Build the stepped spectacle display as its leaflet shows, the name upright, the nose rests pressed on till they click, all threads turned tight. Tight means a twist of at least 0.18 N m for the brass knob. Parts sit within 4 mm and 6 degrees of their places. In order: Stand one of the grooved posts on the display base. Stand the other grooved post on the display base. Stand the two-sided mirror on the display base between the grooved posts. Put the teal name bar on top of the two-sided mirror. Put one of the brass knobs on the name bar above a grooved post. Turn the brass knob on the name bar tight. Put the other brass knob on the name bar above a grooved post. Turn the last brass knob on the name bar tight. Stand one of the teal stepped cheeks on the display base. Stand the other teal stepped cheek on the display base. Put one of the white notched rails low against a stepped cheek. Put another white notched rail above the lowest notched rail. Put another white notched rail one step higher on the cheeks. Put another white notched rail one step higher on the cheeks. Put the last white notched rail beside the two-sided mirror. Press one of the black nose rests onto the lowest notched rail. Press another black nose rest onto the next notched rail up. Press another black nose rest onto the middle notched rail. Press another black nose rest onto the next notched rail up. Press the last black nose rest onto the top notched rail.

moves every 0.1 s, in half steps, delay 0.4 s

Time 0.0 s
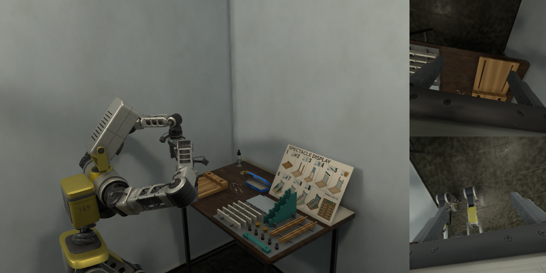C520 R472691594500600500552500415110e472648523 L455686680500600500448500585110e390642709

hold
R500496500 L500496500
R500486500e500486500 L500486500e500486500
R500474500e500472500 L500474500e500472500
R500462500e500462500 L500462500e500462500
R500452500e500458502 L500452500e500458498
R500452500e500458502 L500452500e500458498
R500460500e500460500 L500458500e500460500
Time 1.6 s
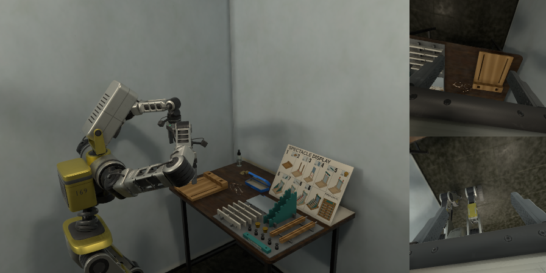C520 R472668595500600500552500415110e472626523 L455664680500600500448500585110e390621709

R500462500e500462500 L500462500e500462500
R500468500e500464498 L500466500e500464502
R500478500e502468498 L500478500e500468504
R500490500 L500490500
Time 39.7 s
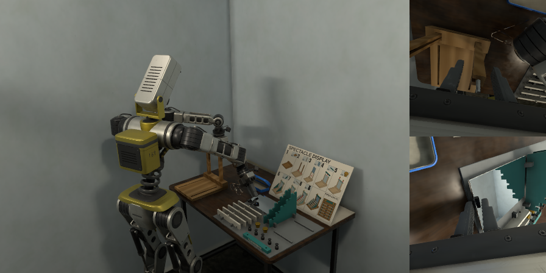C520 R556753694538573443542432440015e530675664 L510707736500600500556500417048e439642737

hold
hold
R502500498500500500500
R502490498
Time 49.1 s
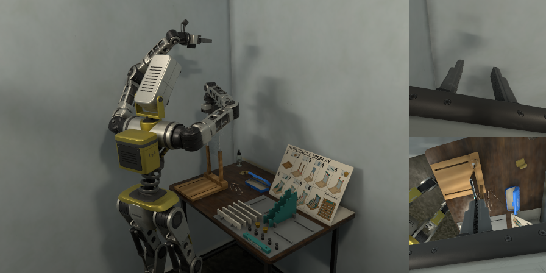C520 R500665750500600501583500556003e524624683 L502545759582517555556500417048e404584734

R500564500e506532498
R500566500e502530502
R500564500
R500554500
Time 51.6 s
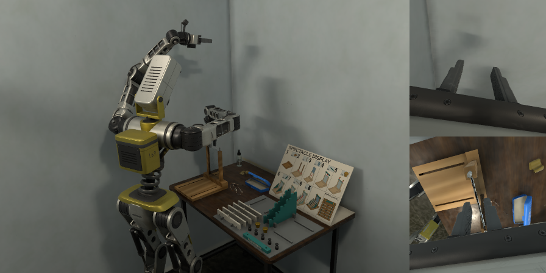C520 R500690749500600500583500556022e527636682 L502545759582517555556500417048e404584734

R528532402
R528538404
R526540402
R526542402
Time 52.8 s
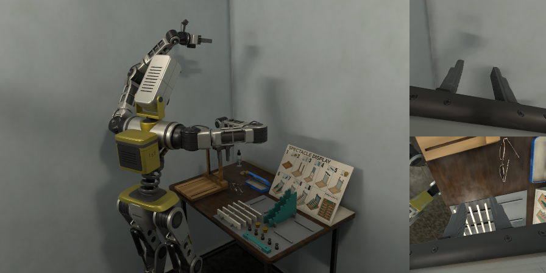C520 R516702693500600500583500556040e553640628 L502545759582517555556500417048e404584734

R528538406
R526538404
R526540404
R526540406
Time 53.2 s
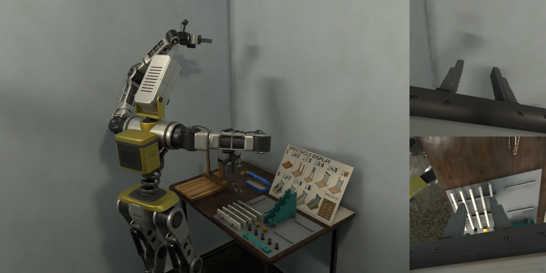C520 R522710671500600500583500556040e550641603 L502545759582517555556500417048e404584734

R528538406
R528538404e442474429
R528540404e442476439
R526540406
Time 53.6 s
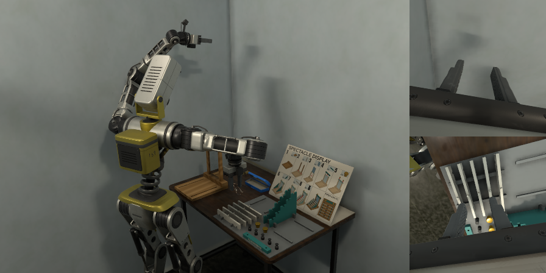C520 R528719650500600500583500556040e539637582 L502545759582517555556500417048e404584734

R526538406
R526538406
R528538404e471478480
R528538404e477486485
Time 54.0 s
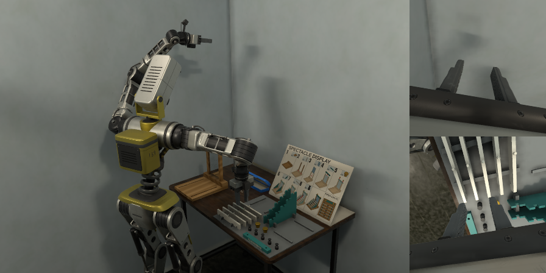C520 R534728629500600500583500556040e527631568 L502545759582517555556500417048e404584734

R527540408e490494495
R520546427e506504504
R513548451e519514511
R509530477
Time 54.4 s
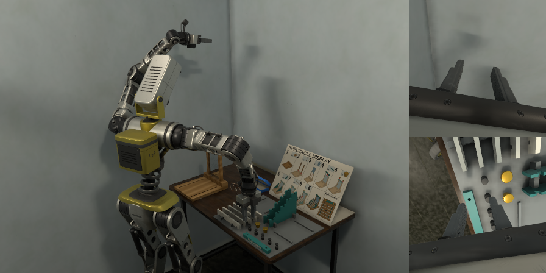C520 R540738605500600500583500556040e520627564 L502545759582517555556500417048e404584734

R504510494
hold
hold
R500516500e519508515
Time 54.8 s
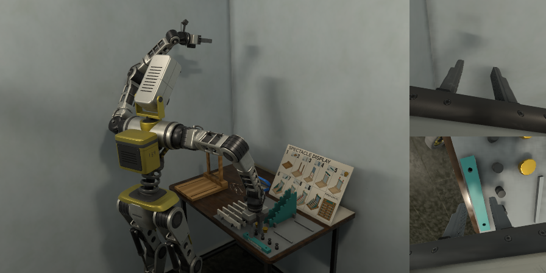C520 R544747593500600500583500556040e523628566 L503545759582517555556500417048e404584734

R502532500e536512528
R500532500e536516530
R500524500e527512524
R498516500
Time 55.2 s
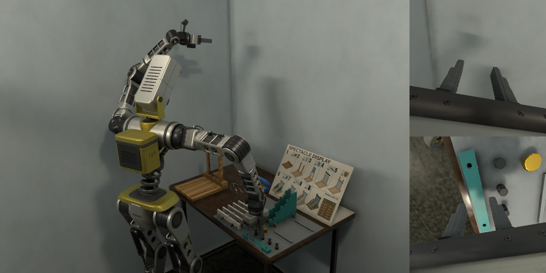C520 R544747593500600500583500556040e524629567 L502545759582517555556500417048e404584734

R500508500
hold
R500502500
R500500500500500500460
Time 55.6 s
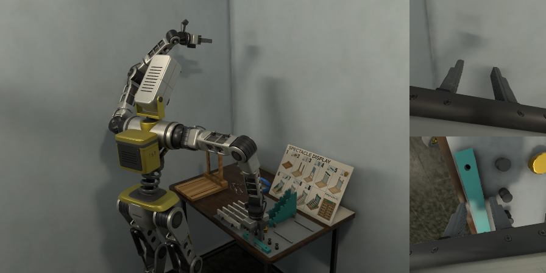C520 R544754593500600500583500556040e531631572 L502545759582517555556500417048e404584734

hold
hold
hold
hold
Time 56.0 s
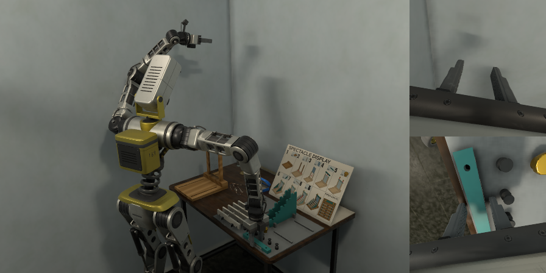C520 R544755593500600500583500556040e531632572 L502545759582517555556500417048e404584734

hold
R500478500
R498456506
R486444531
R475440560
R471446578
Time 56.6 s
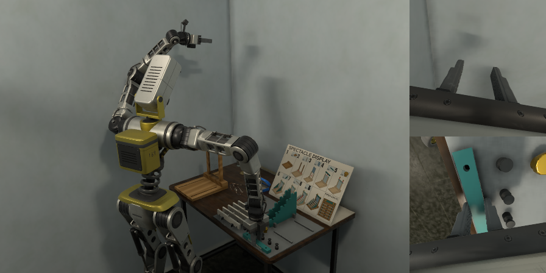C520 R544754593500600500583500556023e530630571 L503545759582517555556500417048e404584734

R467456588
R463462590
R463462590e517526511
R465460590
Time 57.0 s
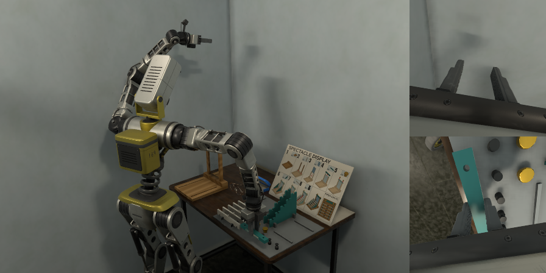C520 R540741602500600500583500556023e524625567 L502545759582517555556500417048e404584734

R465460590
R465462592
R465462592
R467462590
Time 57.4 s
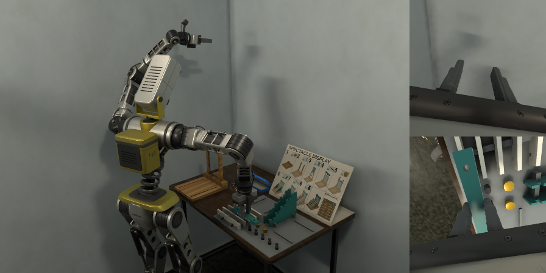C520 R532732622500600500583500556023e528630570 L502545759582517555556500417048e404584734

R467462590
R467460592
R469460592
R469462592
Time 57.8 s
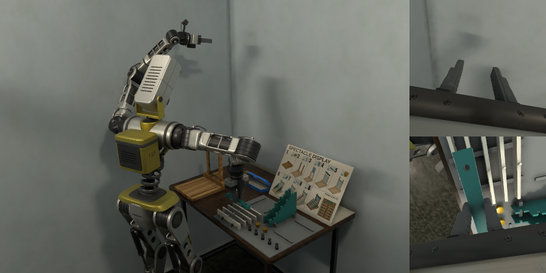C520 R525724642500600500583500556023e539637581 L502545759582517555556500417048e404584734

R469462592e531512612
R469462592e523502613
R472462594
R474462594
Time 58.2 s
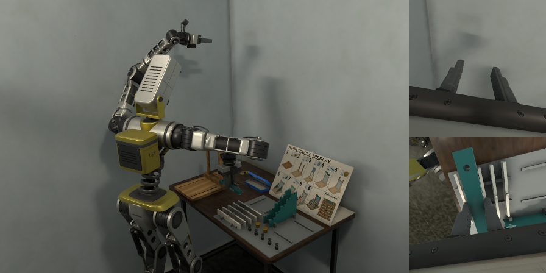C520 R518715663500600500583500556023e550643603 L502545759582517555556500417048e404584734

R476460594
R478460593
R478462595
R480464595
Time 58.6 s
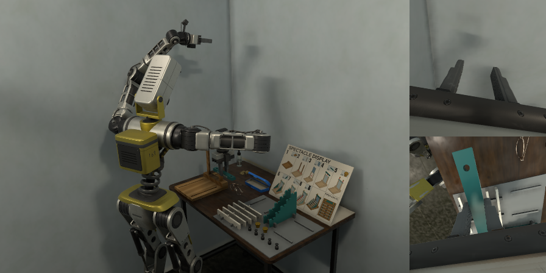C520 R511705686500600499583500556023e553644628 L502545759582517555556500417048e404584734

R484464595502500500500
R486462597e467478578
R488462597e461474578
R490464597
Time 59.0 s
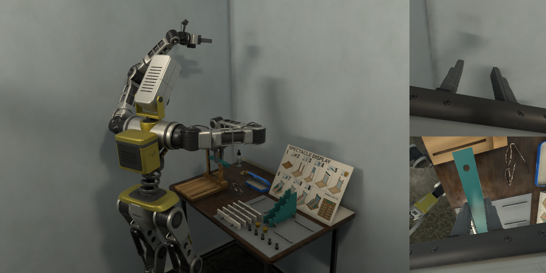C520 R507697705500600499583500556023e549641650 L502545759582517555556500417048e404584734

R492466597
R492470595502500500500
R491482589
R496514562
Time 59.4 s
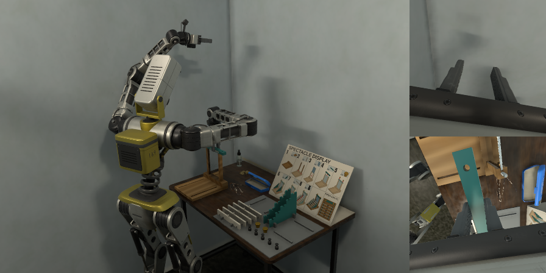C520 R504689726500600499583500556023e540637667 L502545759582517555556500417048e404584734

R500542530
R503536510
hold
hold
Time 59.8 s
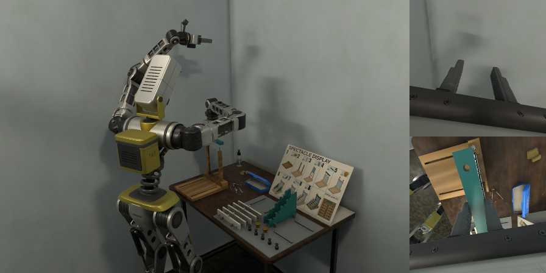C520 R502685747500600500583500556023e528635680 L502545759582517555556500417048e404584734

hold
R500502500
R500504500
R500506498
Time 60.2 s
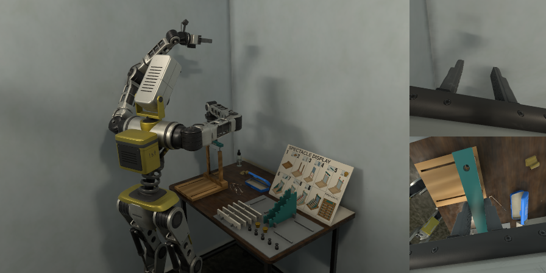C520 R502690749500600500583500556023e528638681 L503545759582517555556500417048e404584734

R500506498
R500506500
R498508500
R498510500
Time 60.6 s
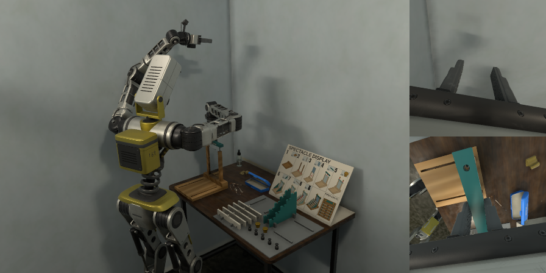C520 R502691748500600500583500556023e528638681 L502545759582517555556500417048e404584734

R500510500
R500510500
R500510500
R500508500
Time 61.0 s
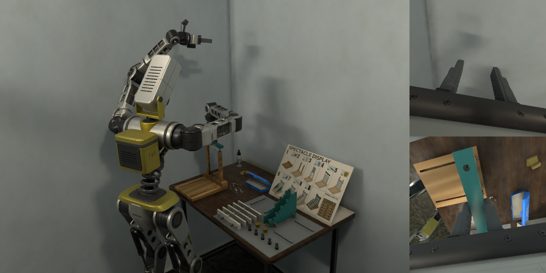C520 R502692748500600500583500556023e528639681 L502545759582517555556500417048e404584734

R500508500
R500510500
R500510500
R500510500
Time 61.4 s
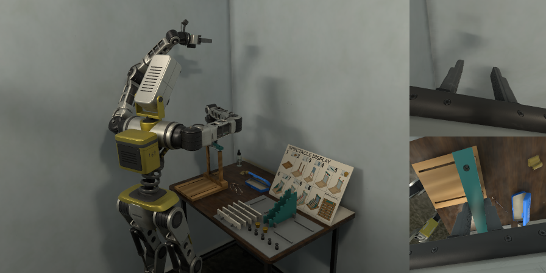C520 R502695748500600500583500556023e528640681 L502545759582517555556500417048e404584734

R500510500
R500508498e500494502
R500504498e500492502
R500502500
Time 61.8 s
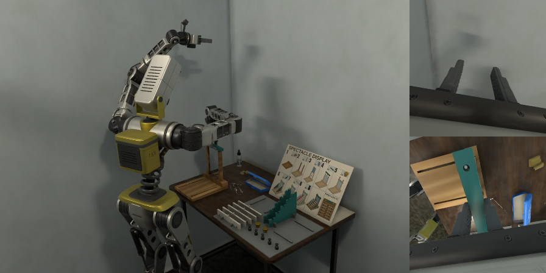C520 R502697748500600500583500556023e528641681 L502545759582517555556500417048e404584734

hold
hold
R500502500500500500517
hold
